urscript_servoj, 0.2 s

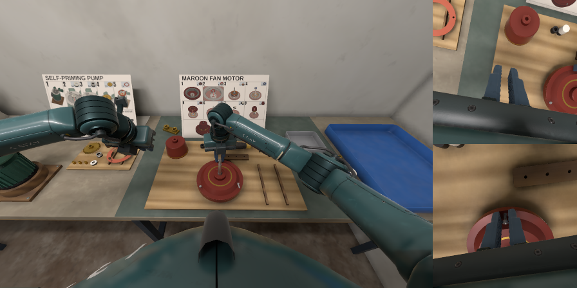R joints 59 8 -63 75 -127 100 51, 504 -12 867, 4 0 -100, 10 -99 1, 13. L joints 83 61 -84 128 -118 80 67, 450 223 986, 47 -1 -88, -2 -100 0, 13. Torso joints 405. Base. Head 0 45. Camera 111 0 1336, 71 0 -70, 0 -100 0
servoj([1.0379, 0.1323, -1.1079, 1.3159, -2.2230, 1.7406, 0.8897]) # right
rq_move(226) # right
servoj([1.4506, 1.0728, -1.4716, 2.2370, -2.0634, 1.4011, 1.1682]) # left
rq_move(226) # left
set_torso([0.405])
set_base([0.000, 0.000, 0.0000])
set_head([0.0011, 0.7790])

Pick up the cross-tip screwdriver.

servoj([1.0702, 0.1387, -1.0928, 1.3474, -2.2010, 1.7808, 0.8965]) # right
set_base([0.000, 0.000, -0.0001])
